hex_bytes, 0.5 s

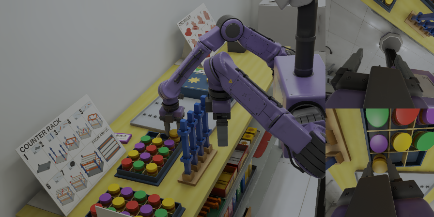R -53 965 1483, 1 100 0, -95 1 30, 41. L 107 688 1037, 0 100 0, 12 0 99, 94. Base. Camera 1035, -5 49 87, 99 11 0

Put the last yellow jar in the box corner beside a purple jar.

7F980486B802800806663800800800800800800000800800800
